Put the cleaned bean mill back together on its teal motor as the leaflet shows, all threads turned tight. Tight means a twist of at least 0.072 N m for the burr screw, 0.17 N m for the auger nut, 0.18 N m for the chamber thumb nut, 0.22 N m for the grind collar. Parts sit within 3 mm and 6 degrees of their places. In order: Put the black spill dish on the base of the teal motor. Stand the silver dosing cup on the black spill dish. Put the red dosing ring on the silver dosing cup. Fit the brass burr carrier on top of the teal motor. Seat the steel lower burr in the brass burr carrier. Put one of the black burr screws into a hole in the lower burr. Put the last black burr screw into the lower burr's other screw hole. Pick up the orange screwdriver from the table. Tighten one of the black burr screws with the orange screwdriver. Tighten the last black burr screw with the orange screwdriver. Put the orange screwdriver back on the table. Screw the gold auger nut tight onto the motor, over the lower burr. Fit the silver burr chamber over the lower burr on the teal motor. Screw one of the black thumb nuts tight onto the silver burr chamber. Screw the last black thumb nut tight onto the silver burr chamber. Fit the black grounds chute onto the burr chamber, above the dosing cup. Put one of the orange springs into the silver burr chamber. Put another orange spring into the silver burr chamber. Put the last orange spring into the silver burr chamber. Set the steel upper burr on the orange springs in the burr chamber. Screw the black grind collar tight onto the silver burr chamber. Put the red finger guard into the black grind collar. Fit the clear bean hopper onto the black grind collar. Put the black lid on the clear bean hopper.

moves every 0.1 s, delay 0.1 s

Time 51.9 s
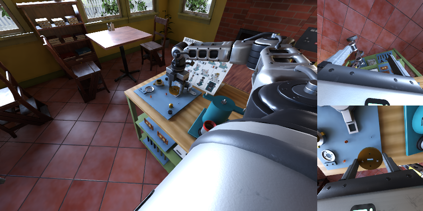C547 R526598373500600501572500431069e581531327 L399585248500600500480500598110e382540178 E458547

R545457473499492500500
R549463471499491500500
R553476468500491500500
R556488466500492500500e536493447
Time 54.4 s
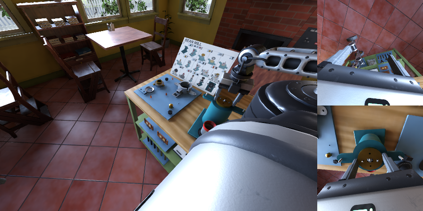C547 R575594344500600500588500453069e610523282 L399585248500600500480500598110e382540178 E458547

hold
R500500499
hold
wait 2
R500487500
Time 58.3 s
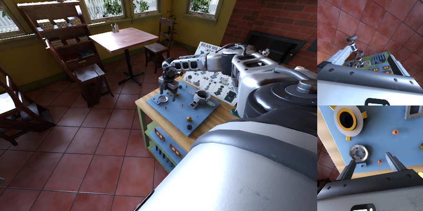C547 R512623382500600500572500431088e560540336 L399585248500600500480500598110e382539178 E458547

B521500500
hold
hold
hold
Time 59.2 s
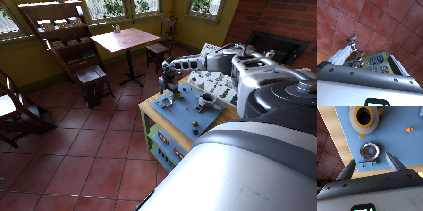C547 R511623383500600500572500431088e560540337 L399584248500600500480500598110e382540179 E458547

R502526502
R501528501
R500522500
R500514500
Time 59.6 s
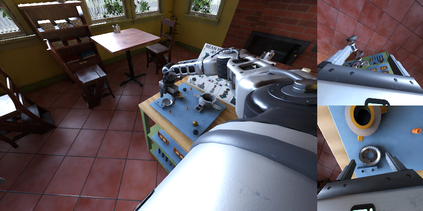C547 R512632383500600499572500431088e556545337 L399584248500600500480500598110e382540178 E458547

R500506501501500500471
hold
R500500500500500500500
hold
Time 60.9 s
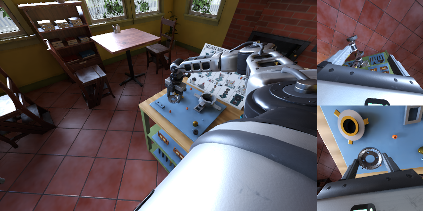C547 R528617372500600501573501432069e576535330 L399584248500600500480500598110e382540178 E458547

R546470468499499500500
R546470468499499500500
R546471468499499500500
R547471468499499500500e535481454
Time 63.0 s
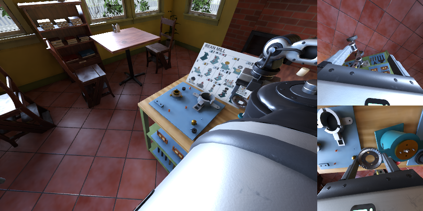C547 R584584333500600499576500435069e611513268 L399585248500600500480500598110e382539178 E458547

B447500501
B450500501
B460500500
B475500500
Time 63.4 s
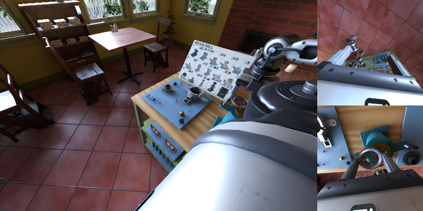C547 R584584333500600500576500435069e611514267 L399584248500600500480500598110e383540177 E458547

B491500500
hold
hold
hold
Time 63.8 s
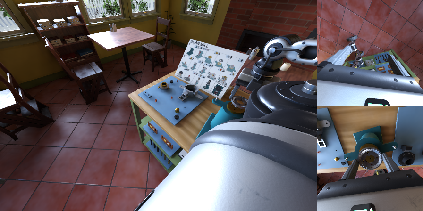C547 R584584333500600500576500435069e611514268 L399585248500600500480500598110e382539178 E458547

hold
hold
hold
R500505500
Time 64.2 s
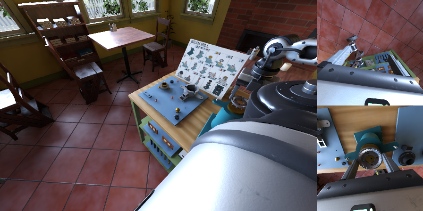C547 R584584333500600500576500435069e610514268 L399584248500600500480500598110e382540178 E458547

R501511500
R500512501
R500511501
R500510500
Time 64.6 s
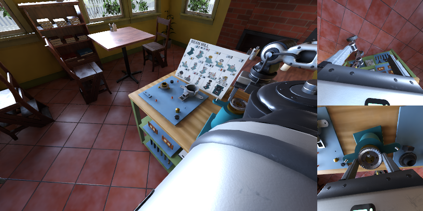C547 R584588333500600500576500435069e610514269 L399584248500600500480500598110e382540178 E458547

R500509500
R500505500
R500501500
hold
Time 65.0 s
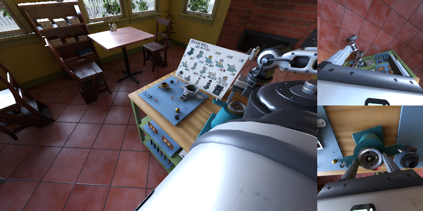C547 R584591334500600500576500435069e610514270 L399584248500600500480500598110e382540178 E458547

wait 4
R500500501
hold
hold
hold
R499500500500500500511
hold
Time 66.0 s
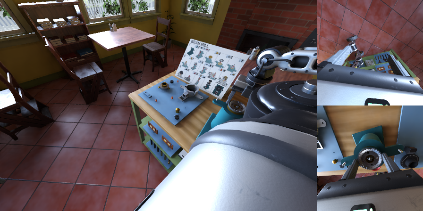C547 R584592334500600500576500435071e610514270 L399584248500600500480500598110e382540178 E458547

hold
hold
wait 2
R501491500
R498483501
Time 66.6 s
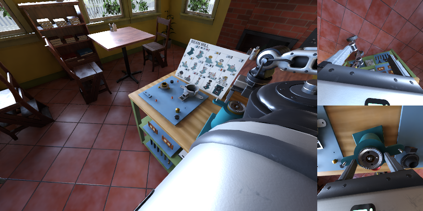C547 R584589334500600500576500435080e610514270 L399584248500600500480500598110e382540178 E458547

R486480507500497500500e500501507
R473481515500493500500
R459488524500490500500
R449495528500489500460
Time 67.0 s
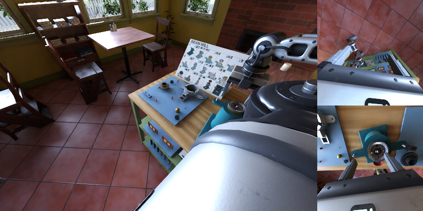C547 R573583340500600500582500443080e610515279 L399585248500600500480500598110e382540179 E458547

R446502530500488500460e487513556
R446508530500488500460e481518558
R448517529500488500477
R451525528500487500500
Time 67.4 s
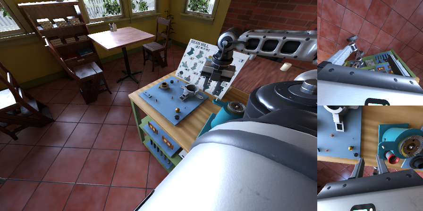C547 R547588354500600499592499461021e601522304 L399585248500600500480500598110e382540178 E458547

R452530527500487501500
R452531527501487501500
R453531526501487500500
R453531526501488500500
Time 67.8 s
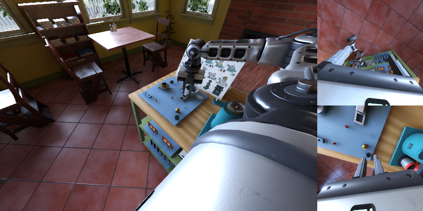C547 R526601366500600499598500479021e586530324 L399585248500600500480500598110e382540178 E458547

R453531527501488500500
R453532527501487500500
R453531527501487501500
R455530526501488501500
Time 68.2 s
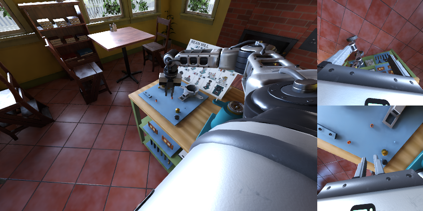C547 R507613376500600499600500496021e564541335 L399585248500600500480500598110e382540178 E458547

R462526523501490500500
R470521518501492500500
R484511511501495500500
hold
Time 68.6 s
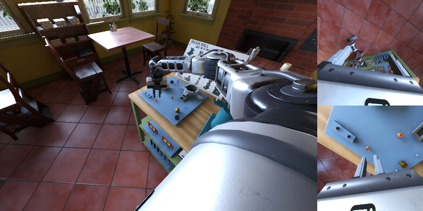C547 R494622384500600499600500508021e546547338 L399585248500600500480500598110e382540178 E458547

hold
hold
hold
hold
R501501501
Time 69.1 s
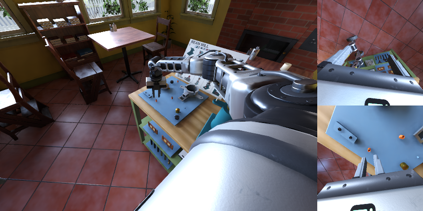C547 R494622384500600500600500508021e547547338 L399585248500600500480500598110e382540178 E458547

hold
hold
hold
B505500500
B517500500
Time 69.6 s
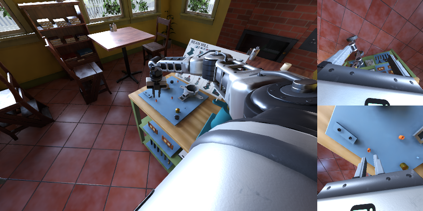C547 R494622384500600500600500508021e546547339 L399585248500600500480500598110e382540179 E458547

B532500500
B542500500
B542500500
B532500500
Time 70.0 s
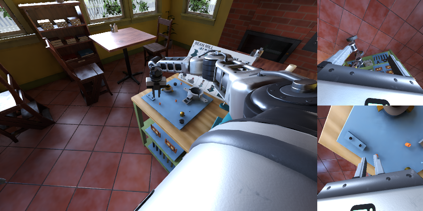C547 R495622384500600500600500508021e547547338 L399585248500600500480500598110e383540178 E458547

B515500499
hold
hold
hold
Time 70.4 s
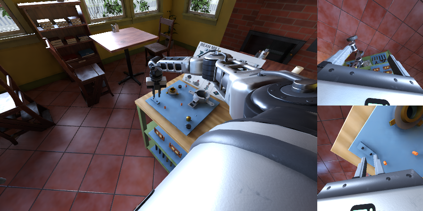C547 R494622384500600500600500508021e546547338 L399585248500600500480500598110e382540178 E458547

hold
hold
hold
R500512499
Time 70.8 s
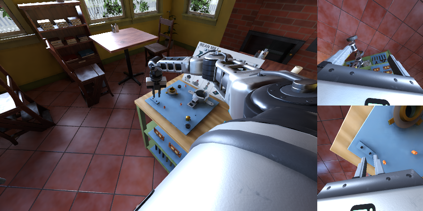C547 R494622384500600500600500508021e546547338 L399585248500600500480500598110e382540178 E458547

R500523499
R500525499
R500519500
R499511500
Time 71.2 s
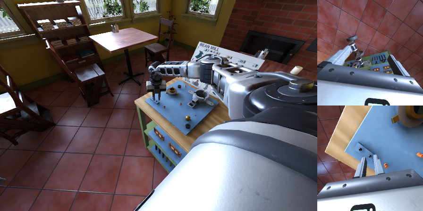C547 R494632384500600500600500508021e543551337 L399585248500600500480500598110e382540178 E458547

R500504500500500500479
hold
hold
hold
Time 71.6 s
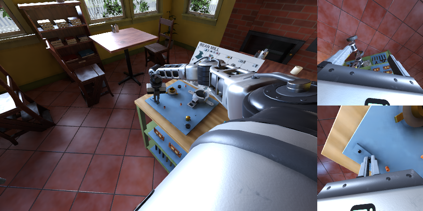C547 R494633384500600500600500508007e543552337 L399585248500600500480500598110e382540178 E458547

hold
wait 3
R500499499
hold
hold
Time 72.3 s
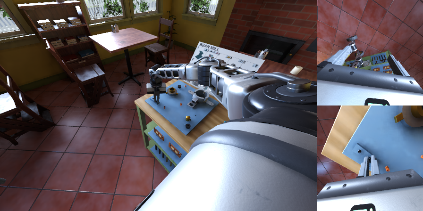C547 R494632383500600500600500508007e543551337 L399585248500600500480500598110e382540178 E458547

hold
R500489500
R502478499
R512470493500502500500
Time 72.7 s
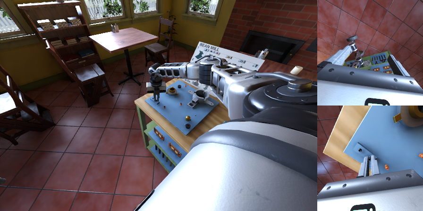C547 R495628383500600500600500508007e546549338 L399585248500600500480500598110e382540178 E458547

R524469487500504500500
R538470481500506500500
R548473476499507500500
R553474474499508500500
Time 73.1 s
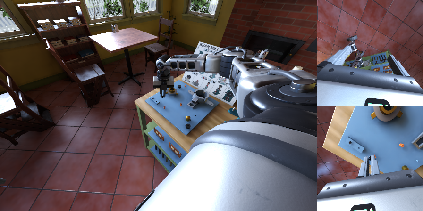C547 R510614376500600501600500500007e566541334 L399585248500600500480500598110e382540178 E458547

R553474473499508500500
R553474473499508500500
R552474473499508500500
R552474474499508500500
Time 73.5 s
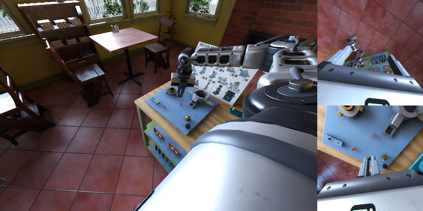C547 R535601363499600501599501486007e588529321 L399585248500600500480500598110e382540178 E458547

R553474474499508500500
R553474474499508500500e533474453
R552474474499508499500e529478450
R552474473499508499500e523480449
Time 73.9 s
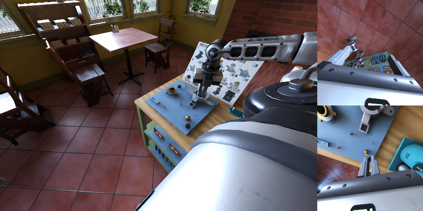C547 R558590351500600501597500474007e603518301 L399585248500600500480500598110e382540178 E458547

R552474473499508500500e519482446
R553478473499508500500
R552484474500508500500
R545494478500506500500
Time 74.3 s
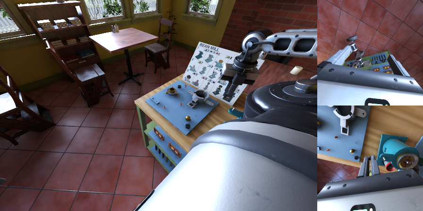C547 R578582341500600500593501464007e609511277 L399585248500600500480500598110e382540178 E458547

R535501483500505500500
R519503491
hold
R501500500499500499500
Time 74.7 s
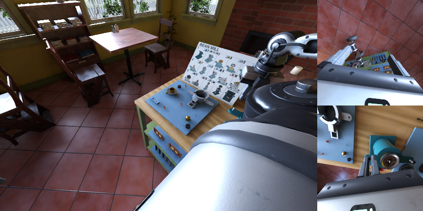C547 R588582336500600500592501460007e609509270 L399585248500600500480500598110e382540178 E458547

R500500500
B498500500
B490500500
B476500500
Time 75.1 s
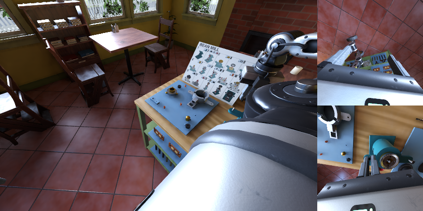C547 R588582336500600499592500460007e610509270 L399585248500600500480500598110e383540178 E458547

B463500500
B458500500
B465500500
B480500500
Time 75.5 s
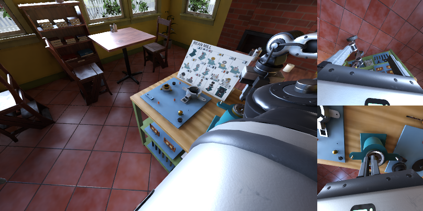C547 R587582336500600500592500460007e609509271 L399585248500600500480500598110e382540179 E458547

hold
hold
hold
hold
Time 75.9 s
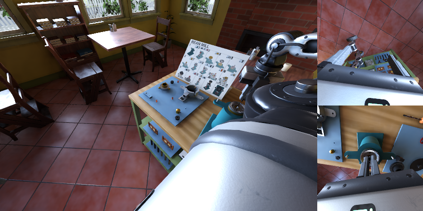C547 R588582336500600500592500460007e609509270 L399585248500600500480500598110e382540178 E458547

hold
hold
R500501500
R501506500
R501511501
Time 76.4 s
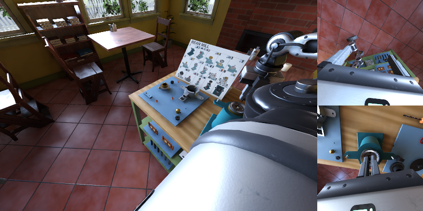C547 R588583336500600500592500460007e609509270 L399585248500600500480500598110e382540178 E458547

R500512501
R500510500
R500506500
hold
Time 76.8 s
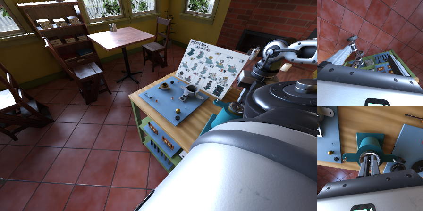C547 R588588336500600500592500460007e609510272 L399585248500600500480500598110e382540178 E458547

hold
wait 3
R501501500
R501502500
R500504500
